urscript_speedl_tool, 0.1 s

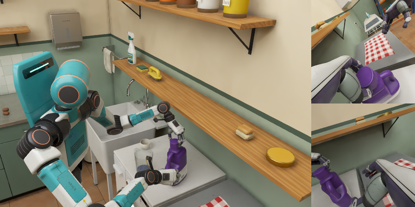R 74 932 1099, 5 57 82, 100 0 -7, 70, tips 15 5 122, 21 90 123, 4 90 123, -12 91 120, -28 90 104. L 121 919 1344, -1 100 1, -77 -2 64, 47, tips 15 -18 122, 26 -83 123, 5 -77 122, -8 -29 64, -17 -31 56. Camera 1202, 0 44 90, 100 0 0

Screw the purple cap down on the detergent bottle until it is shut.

speedl(in_tool([0.000, 0.000, 0.000, 0.00, 0.00, 0.00]), a=5) # right
rq_move(62) # right
set_thumb([0.000, 0.000, 0.000]) # right
set_index([0.000, 0.000, 0.000]) # right
set_middle([0.000, 0.000, 0.000]) # right
set_ring([0.000, 0.000, 0.000]) # right
set_little([0.000, 0.000, 0.000]) # right
speedl(in_tool([0.000, 0.000, 0.000, 0.00, 0.00, 0.00]), a=5) # left
rq_move(167) # left
set_thumb([0.000, 0.000, 0.000]) # left
set_index([0.000, 0.000, 0.000]) # left
set_middle([0.000, 0.000, 0.000]) # left
set_ring([0.000, 0.000, 0.000]) # left
set_little([0.000, 0.000, 0.000]) # left
